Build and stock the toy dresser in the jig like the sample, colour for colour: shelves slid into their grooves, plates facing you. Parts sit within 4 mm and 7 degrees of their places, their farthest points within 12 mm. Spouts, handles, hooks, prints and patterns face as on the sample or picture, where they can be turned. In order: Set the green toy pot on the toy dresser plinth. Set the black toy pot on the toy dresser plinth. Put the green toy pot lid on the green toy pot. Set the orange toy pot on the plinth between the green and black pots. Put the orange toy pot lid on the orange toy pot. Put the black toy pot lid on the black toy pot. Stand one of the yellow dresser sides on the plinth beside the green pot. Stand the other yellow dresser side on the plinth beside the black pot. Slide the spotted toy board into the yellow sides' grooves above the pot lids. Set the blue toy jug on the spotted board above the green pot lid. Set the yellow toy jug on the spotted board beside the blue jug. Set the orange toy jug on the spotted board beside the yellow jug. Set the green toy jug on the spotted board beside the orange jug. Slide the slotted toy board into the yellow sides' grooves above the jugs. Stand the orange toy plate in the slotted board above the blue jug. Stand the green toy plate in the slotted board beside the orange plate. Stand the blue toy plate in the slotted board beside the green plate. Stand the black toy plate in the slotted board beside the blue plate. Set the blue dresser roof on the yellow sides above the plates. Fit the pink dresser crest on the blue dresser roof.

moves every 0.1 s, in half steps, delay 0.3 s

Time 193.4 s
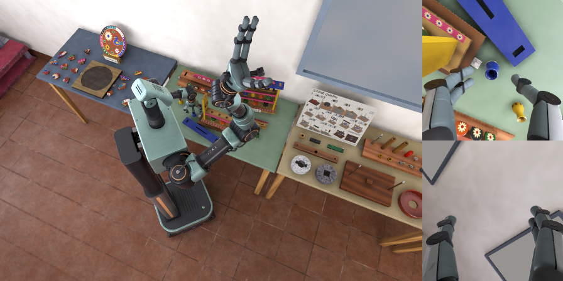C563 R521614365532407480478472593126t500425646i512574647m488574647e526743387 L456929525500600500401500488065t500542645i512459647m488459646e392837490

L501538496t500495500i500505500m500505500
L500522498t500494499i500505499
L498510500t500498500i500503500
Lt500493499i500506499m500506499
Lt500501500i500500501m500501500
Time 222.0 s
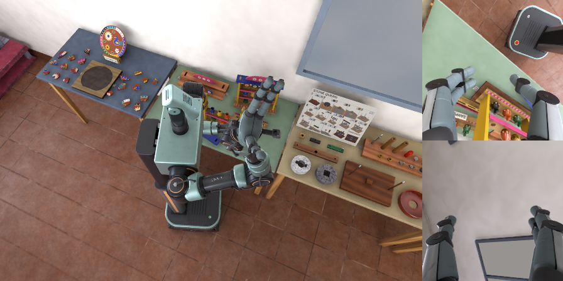C563 R522614322520407468522472593126t500425646i512574647m488574647e536743340 L544903444500600500402500480061t500540645i512462647m488462646e466849450

L541528554500554500500
L541528554500554500500
L539528554500552498500
L537528554500552498500
R494498499 L536532556500552500500
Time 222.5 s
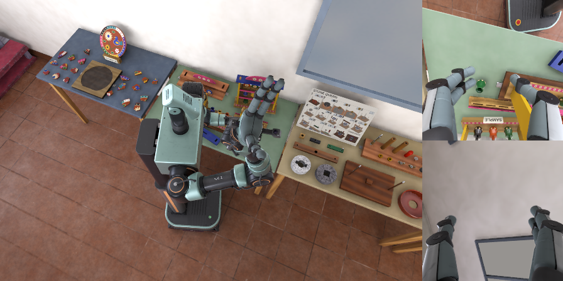C563 R522614322520407468522472593126t500425646i512574647m488574647e536743340 L554911458499600500404499526061t500540645i512462647m488462646e477848464

L536532556498552500500
L530534545498544498500
L523536538500536498500
L511532520500522498500
L503524507500510498500
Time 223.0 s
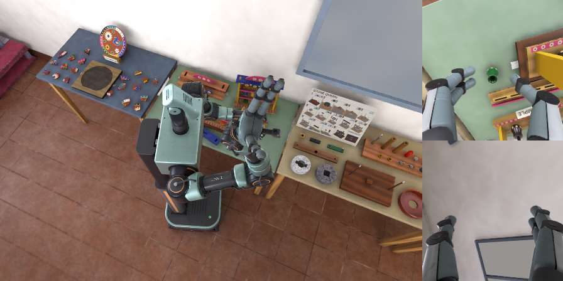C563 R522614322520407468522472593126t500425646i512574647m488574647e536743340 L565920473499600500427499568061t500540645i512462647m488462646e489844471

L498512500
hold
hold
hold
L500508498t500496500i500504500m500504500
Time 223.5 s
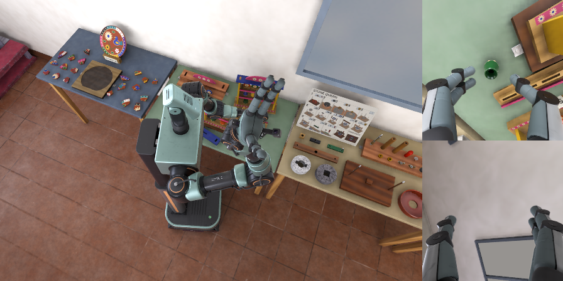C563 R522614322520407468522472593126t500425646i512574647m488574647e536743340 L570928479500600499445501583061t500540645i512462647m488462646e495841472

L500522498t500495500i500505500m500505500
L501538496t500495500i500505500
L501546496t500495500i500505500m500505500
L498540498t500495500i500505500m500505500
L498526500t500495500i500505500
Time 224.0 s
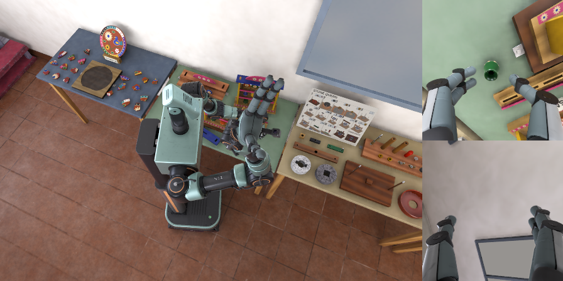C563 R522614322520407468522472593126t500425646i512574647m488574647e536743340 L570931479500600500445500583056t500537646i512464647m488464646e497841471

Lt500495500i500505500m500505500
L496500499t500495500i500505500m500505500
Lt500495500i500505500m500505500
Lt500495500i500505500m500505500
Lt500495500i500505500m500504500
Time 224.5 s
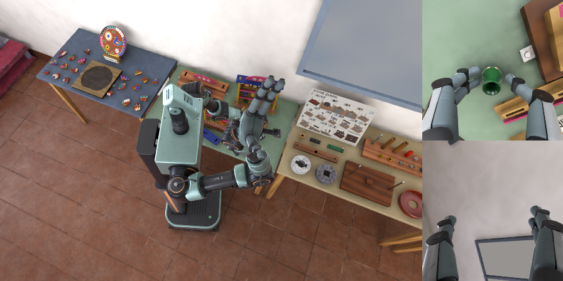C563 R522614322520407468522472593126t500425646i512574647m488574647e536743340 L570940479500600500444500583044t500531646i512470647m488470646e503839468

Lt500495500i500505500m500504500
Lt500498500i500505500m500501500
L498496500i500501500
L498484498t500494498i500504499m500504499
L495472495t500490496i500507497m500507498
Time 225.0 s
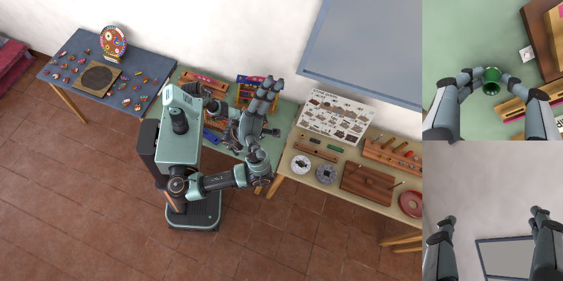C563 R522614322520407468522472593126t500425646i512574647m488574647e536743340 L570940479500600500445500583030t500524646i512477647m488476647e503839468

L482462485502506502500t500488496i500509497m500509498
L465458475504512503500
L447456462504516501500m500509498
L430456453502520498500
L419456456503524496500
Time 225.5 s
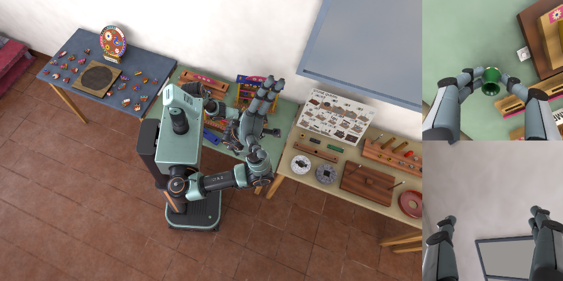C563 R522614322520407468522472593126t500425646i512574647m488574647e536743340 L569935478500600500446500584027t500522645i512478647m488477646e498841469

L411454461501526496500
L409452473499528496500
L407452488499532496500
L409450511501536496500
L415450530501538496500
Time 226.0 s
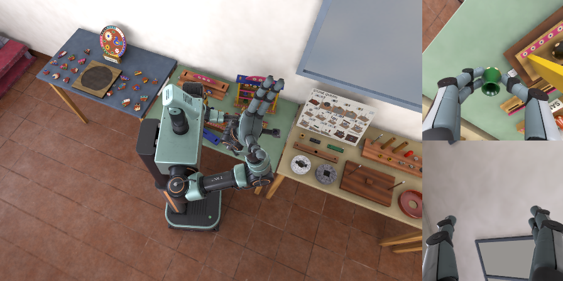C563 R522614322520407468522472593126t500425646i512574647m488574647e536743340 L551924467502600503463498593027t500522645i512479647m488477647e472847469

L426450554502544498500
L445452573502548502500
L474460585501550506500
L499468593501550508500
L520482588499542508500
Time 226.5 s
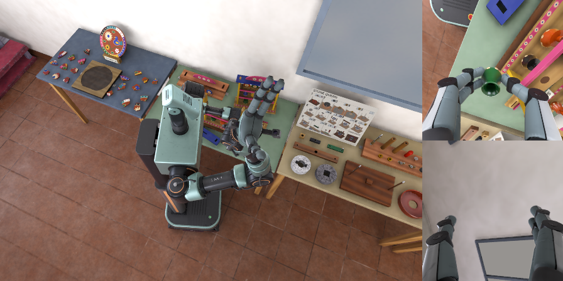C563 R522614322520407468522472593126t500425646i512574647m488574647e536743340 L529911470506600502492499600027t500522645i512479647m488477647e447837486

L528496571499532508500
L522506546499520506500
L509512522500510502500
L501510506
hold
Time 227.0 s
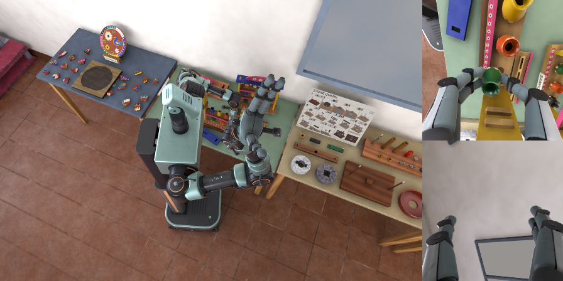C563 R523614323520407468522472593126t500425646i512574647m488574647e536743340 L528904495501600500537500593027t500522645i512479647m488477647e455818513

hold
L498498500
hold
L498500500500498500500
L498504500500494498500
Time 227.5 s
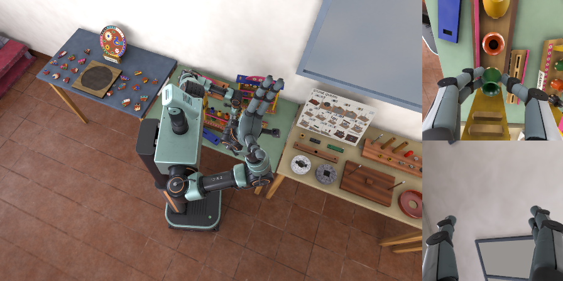C563 R522614322520407468522472593126t500425646i512574647m488574647e536743340 L529906497500600500541500591027t500522645i512479647m488477647e457819512

L498510498500492498500
L498514498
L498512498
L498508498
hold
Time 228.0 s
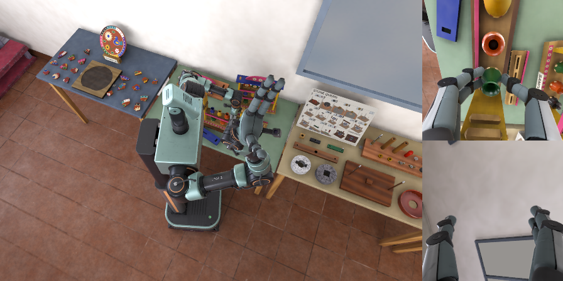C563 R522614322520407468522472593126t500425646i512574647m488574647e536743340 L529908498500600500538500593027t500522645i512479647m488477647e456820511

hold
L498498500
hold
Lt500492498i500507498m500507498
Lt500497499i500502499m500502499
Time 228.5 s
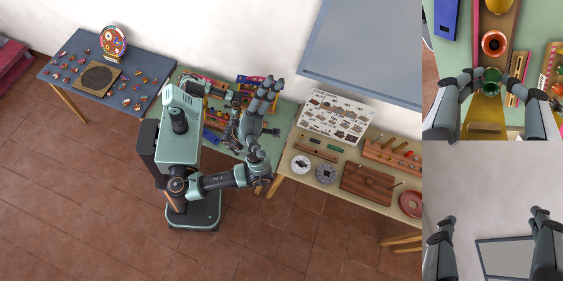C563 R522614322520407468522472593126t500425646i512574647m488574647e536743340 L530910498500600500537500593027t500522645i512479647m488477647e456822509

L498500498t500501500i500499500m500499500
Lt500502500i500498500m500498500
L498498498498498500500t500503500i500497500m500497500
L498486500t500504500i500495500m500495500
L498470500t500505500i500494500m500495500
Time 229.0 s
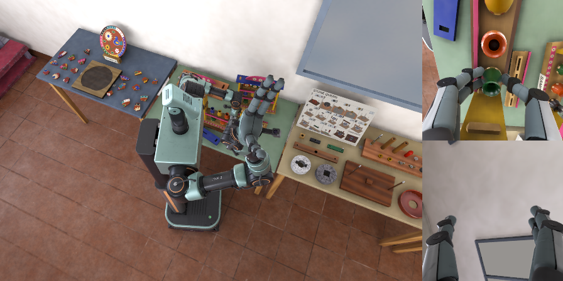C563 R522614322520407468522472593126t500425646i512574647m488574647e536743340 L530910498500600500537500593029t500524645i512478647m488476646e456822509

L500450500m500497500
L495440495502500500500
L479446481504496501500i500499500
L459462462504492503500
L439486445502490502500
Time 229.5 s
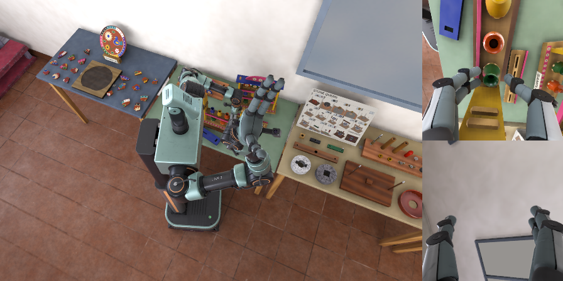C563 R522614322520407468522472593126t500425646i512574647m488574647e536743340 L530905498500600499536501593040t500529645i512472647m488471647e457817514

L426506437498488502500
L418526436496484501500
L420540442494484501500
L423552446494486501500
L425558449494486501500
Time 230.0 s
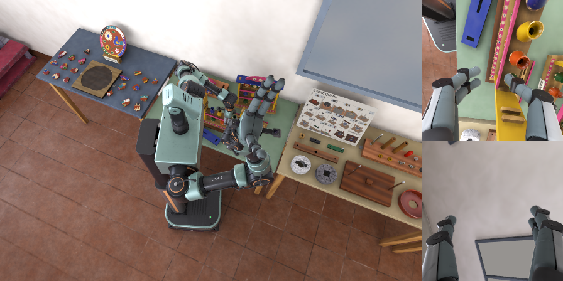C563 R522614322520407468522472593126t500425646i512574647m488574647e536743340 L516899486499600500528500596041t500530645i512471647m488471647e452808519

L426560451496486499500
L426560453496486499500
L434556456496486501500
L439550461498488502500
L456536471498492500500
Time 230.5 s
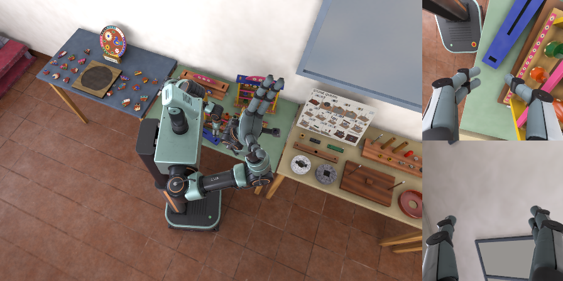C563 R522614322520407468522472593126t500425646i512574647m488574647e536743340 L496914472499600495515505599041t500530645i512471647m488471647e430820499

L470522482
L487510492500498500500
hold
hold
hold
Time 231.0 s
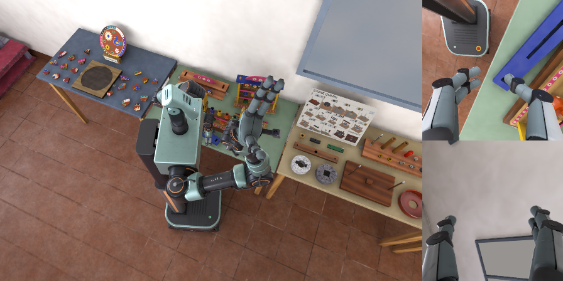C563 R522614322520407468522472593126t500425646i512574647m488574647e536743340 L484924464499600493507507599041t500530645i512471647m488471647e419823482

B500500499
B500502492
B501505480
B501508465
B502511452
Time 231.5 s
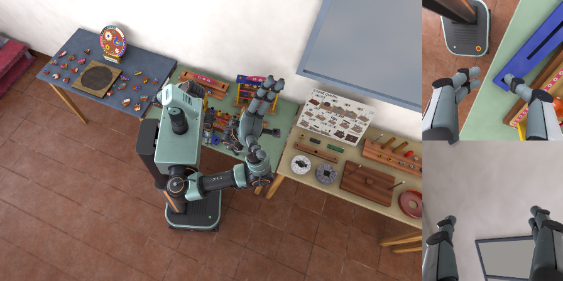C563 R522614322520407468522472593126t500425646i512574647m488574647e536743340 L484924464499600493507507600041t500530645i512471647m488471647e419824481

B502513440
L498498500 B503515433
B503516427
B503516427
B503516427
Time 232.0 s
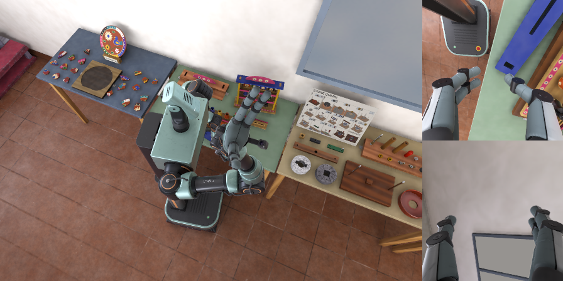C563 R511614316514407465538472588126t500425646i512574647m488574647e529743332 L497924462498600493523507597041t500530645i512471647m488471647e433824489

B503515433
B503513440
B502511452
B502508463
B501505477
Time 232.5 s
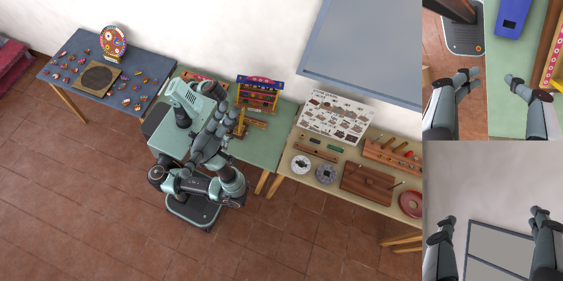C563 R491614310504407462560472575126t500425646i512574647m488574647e512743321 L516924455496600494548507588041t500530645i512471647m488471647e462824497

hold
hold
hold
hold
hold
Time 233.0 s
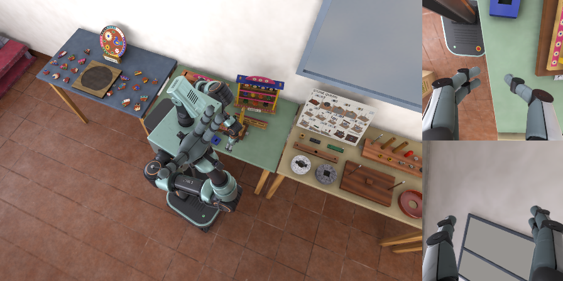C563 R484614309501407462566472569126t500425646i512574647m488574647e505743317 L523924451495600495556507583041t500530645i512471647m488471647e475824498

hold
L509500505t500495500i500505500m500505500
L525500512502498502500
L547502523506494503500t500495500i500505500m500505500
L566504534507492505500t500495500i500505500m500505500
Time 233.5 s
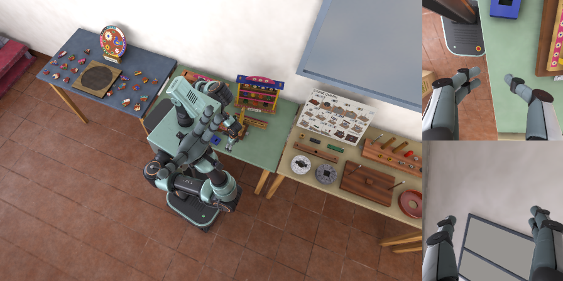C563 R484614309501407462566472570126t500425646i512574647m488574647e505743318 L523924451496600495556507583041t500530645i512471647m488471647e475823498

L583504542507492507500t500498500i500502500m500501500
L592502550507492507500t500490497i500508498m500507498
L589502553507492505500t500497499i500503499m500502499
L585502557505490505500t500491497i500508498m500508498
L579502566504492503500t500501501i500500501m500500501
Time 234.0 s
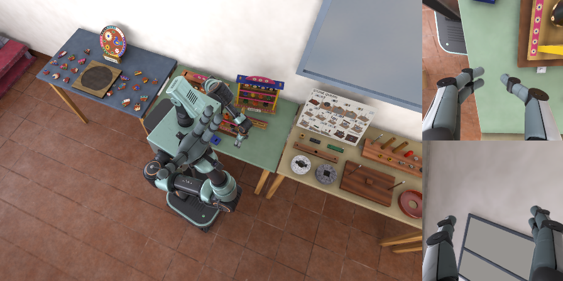C563 R484614309501407462566472570126t500425646i512574647m488574647e505743318 L540925459491600499551505586028t500523645i512478647m488477646e491825503

L570502573504492503500t500504502i500498501m500499501
L557504581502492498500
L549506592499492496500
L530510597497494492500
L518514600498494488500
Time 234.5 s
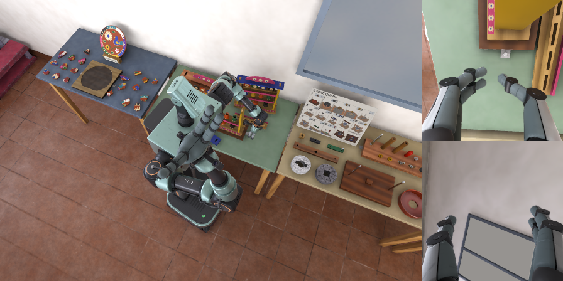C563 R484614309501407462566472570126t500425646i512574647m488574647e505743318 L561926477487599502543503590021t500519645i512481646m488481646e512821507

L501518593498494486500
L491522577498494486500
L491524551497496490500
L493522523499498494500
L495514505
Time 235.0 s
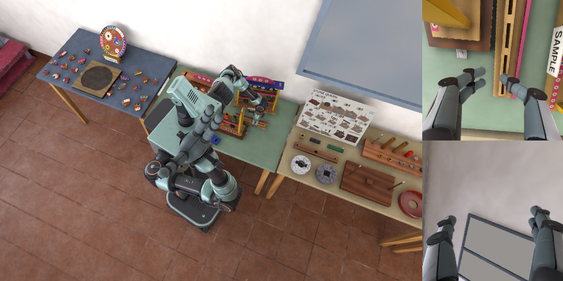C563 R484614309501407462566472570126t500425646i512574647m488574647e505743317 L567931502496600500538502593024t500521646i512480646m488480646e518813512

hold
hold
hold
hold
hold
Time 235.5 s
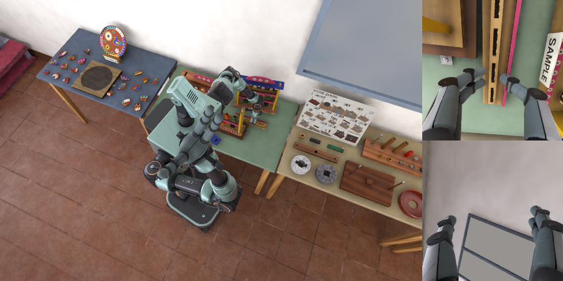C563 R484614309501407462566472569126t500425646i512574647m488574647e505743317 L567935507500600499537501593024t500521646i512480646m488480646e516815511

L496496499
L496496497
hold
hold
hold
L498510500
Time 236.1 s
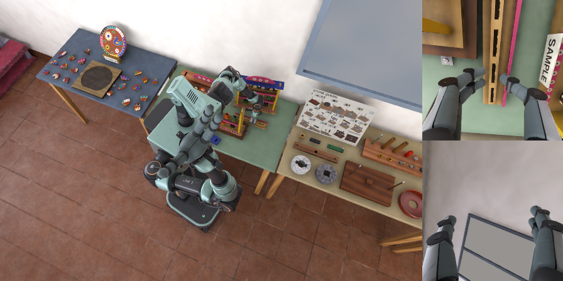C563 R484614309501407462566472570126t500425646i512574647m488574647e505743317 L566935507500600499537501593024t500521646i512480646m488480646e516815511

L498522500500498500500
L498526500
L498522502
L498512500
hold
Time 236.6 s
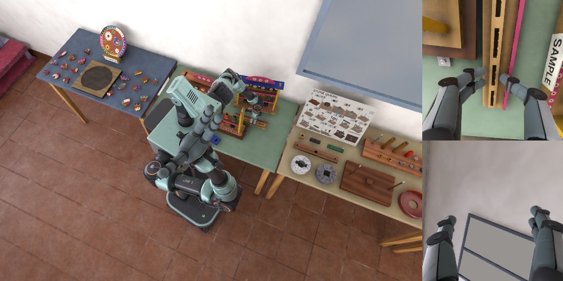C563 R484614309501407462566472570126t500425646i512574647m488574647e505743317 L566937507500600499536501593024t500521646i512480646m488480646e515818509

L496502497
hold
hold
hold
L496500499t500497500i500504500m500503500
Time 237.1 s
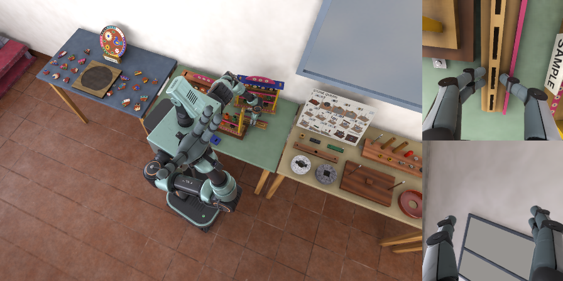C563 R484614309501407462566472569126t500425646i512574647m488574647e505743318 L567940507500600499536501593024t500521645i512480646m488480646e515821507

L496498499t500496500m500504500
R494498501 Li500505500
Lt500495500i500505500m500504500
Lt500496500i500505500m500504500
Lt500496500i500505500m500504500
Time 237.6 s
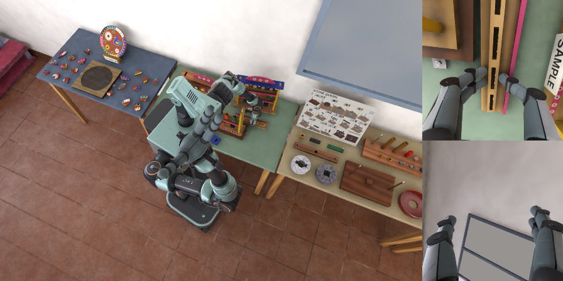C563 R484614309501407462566472570126t500425646i512574647m488574647e505743318 L567940507500600499536501593019t500519645i512483646m488483646e515820507

Lt500499500i500501500m500499500
Lt500490496i500507497m500506498
Lt500481492i500513494m500512495
Lt500476487i500518491m500518492
Lt500477488
L498496500i500519491m500518492
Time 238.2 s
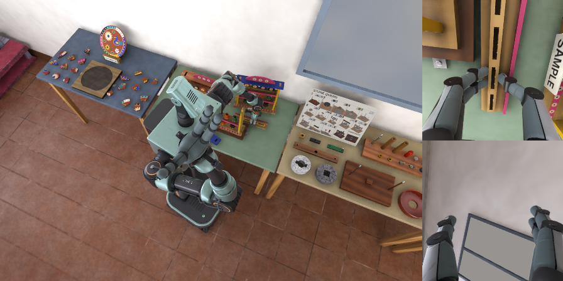C563 R484614309501407462566472569126t500425646i512574647m488574647e505743317 L566940507500600499536501593014t500517646i512486647m488485646e515820507

L498486498i500519492
L498474500t500478489
L498468500
L498468500
L498478500
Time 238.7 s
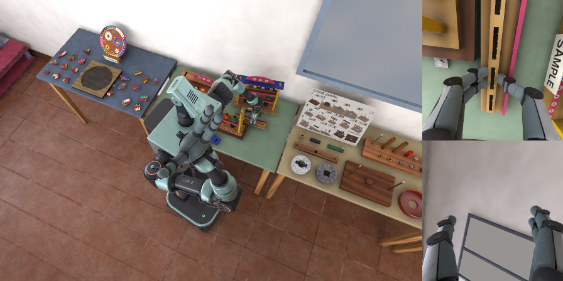C563 R484614309501407462566472570126t500425646i512574647m488574647e505743317 L566939507500600499536501593011t500514645i512486646m488486646e515820508

hold
hold
hold
hold
L509494495500498500500
L524490489500494498500
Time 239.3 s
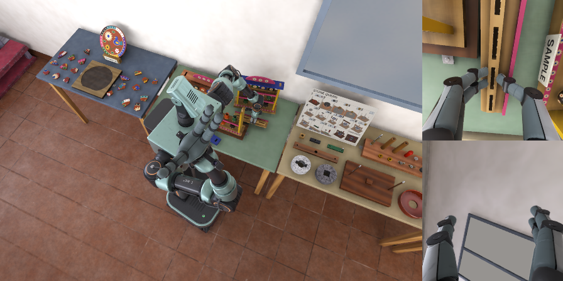C563 R484614309501407462566472570126t500425646i512574647m488574647e505743317 L566934507500600499536501593011t500514645i512486646m488486646e516814512

L549482481499490496500
L569476474499484494500
L582468467499480494500
L589462460497476493500
L587458458497472493500
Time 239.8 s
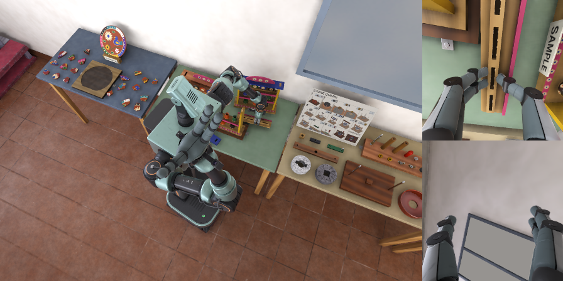C563 R484614309501407462566472569126t500425646i512574647m488574647e505743317 L574931504502600498531501595011t500514645i512486646m488486646e519814511

L584454452497466493500
L565458443499460496500
L542464435498456498500
L506474428498450500500
L472480425499446504500
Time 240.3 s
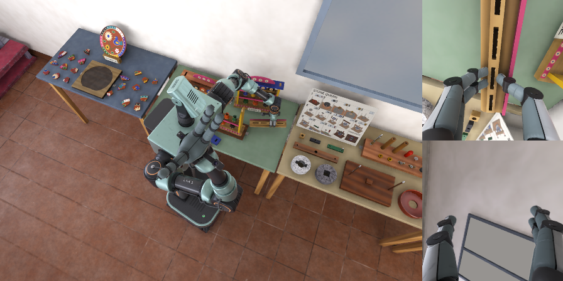C563 R484614309501407462566472570126t500425646i512574647m488574647e505743317 L598922493508600497505503600011t500514645i512486646m488486646e528816506

L444484429499444506500
L429482429499444506500
L421482432499444506500
L417484431497442504500
L415484433498442502500
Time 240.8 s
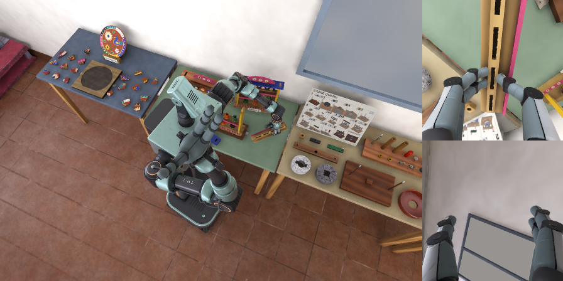C563 R484614309501407462566472569126t500425646i512574647m488574647e505743317 L596917476507600500463503593011t500514645i512486646m488486646e528819504

L413484431498442502500
L411482431498442502500
L410480434498444502500
L408478436498442500500
L412478439498444500500
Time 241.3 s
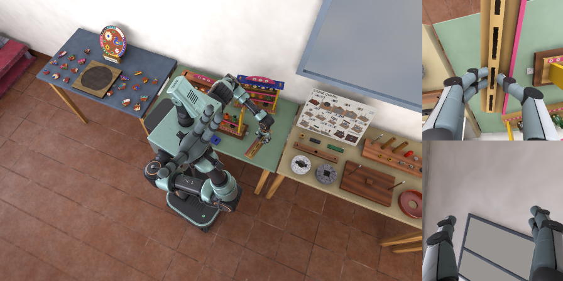C563 R484614309501407462566472569126t500425646i512574647m488574647e505743318 L574913457504600501421502561011t500514645i512486646m488486646e516823504

L412478439498444502500
L416478441498444502500
L425478449498450502500
L437480459498460502500
L457486474498472502500
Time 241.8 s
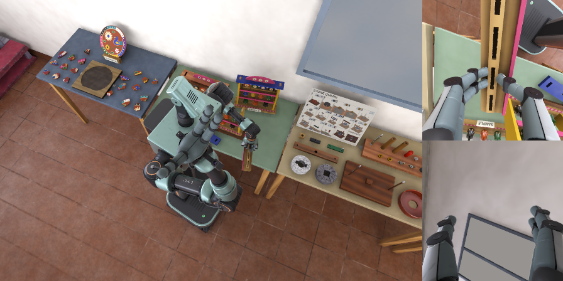C563 R484614309501407462566472569126t500425646i512574647m488574647e505743318 L549907439502600501400502509011t500514645i512486646m488486646e494833494

L474492484498482502500
L489496494
hold
hold
L498498500500500500500
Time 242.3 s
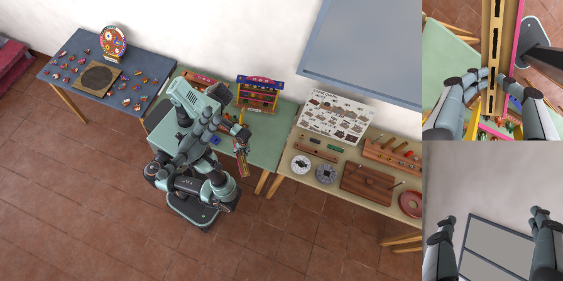C563 R483614308501407462566472569126t500425646i512574647m488574647e505743318 L536903430501600500402501480011t500514645i512486646m488486646e474836480

L498498500
B499500501
B494499505
B483497512
B470495522
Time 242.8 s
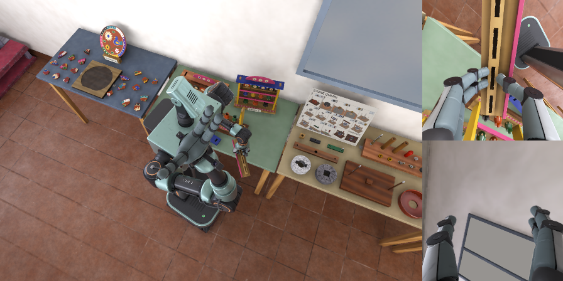C563 R484614309501407462566472569126t500425646i512574647m488574647e505743318 L536903430501600500402501480011t500514645i512486646m488486646e474836479

B458493530
B448491537
B441490543
B439489545
B437488547
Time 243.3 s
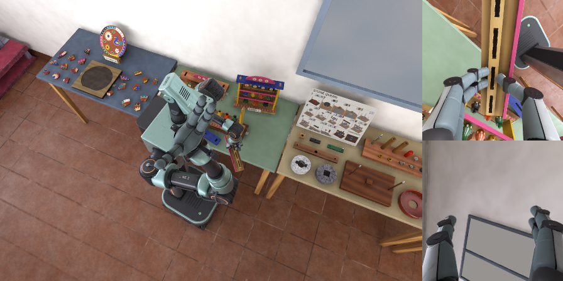C563 R479615317504407462561472574126t500425646i512574647m488574647e500743326 L522904442500600500404501473011t500514645i512486646m488486646e458836486

Lt500479490i500520491 B437488547
B442489544
B448491539
B457493532
B467495525
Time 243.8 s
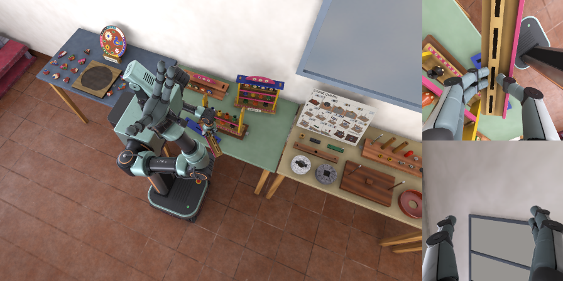C563 R461614336510407463547472584126t500425646i512574647m488574647e482743347 L483903466501600500410501457011t500514645i512487646m488486646e415836497

B478496517
B491498507
hold
hold
hold
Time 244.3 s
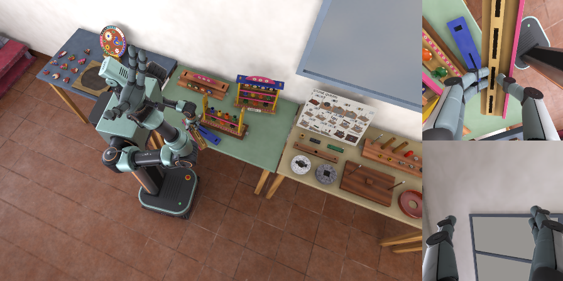C563 R448614345513407465539472588126t500425646i512574647m488574647e468743359 L458903476502600500415501448011t500515645i512487646m488486646e385836501

hold
hold
hold
hold
hold
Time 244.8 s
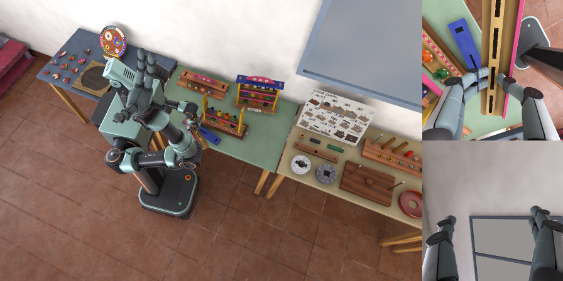C563 R453615343514408465539472588126t500425646i512574647m488574647e468743359 L461903476501600501415501448011t500515645i512487646m488486646e385836501

hold
R500500498 L510496503500496500500
R494498501 L517490507500490500500
L534484513500480498500
L556476520499472496500
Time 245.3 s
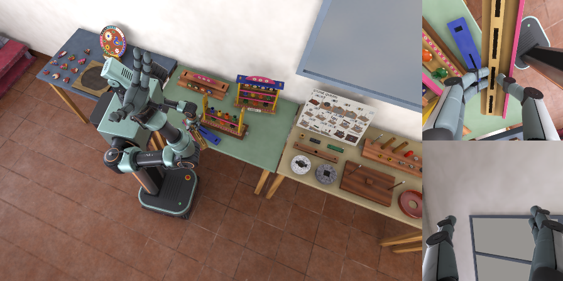C563 R451614344514407465539472588126t500425646i512574647m488574647e468743359 L460903476501600500415501448011t500515645i512487646m488486646e384836501

L575470527498464498500
L586466531498458498500
L592466536498454498500
L586466537498456498500
L575468539498464498500
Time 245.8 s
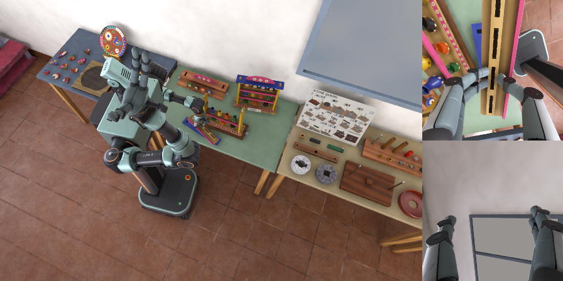C563 R450614344513407465539472588126t500425646i512574647m488574647e468743359 L475898481502600500430502429011t500515645i512487646m488486646e398838511

L561472539498472498500
L538482532498484498500
L523490524500492498500
L506496511
hold
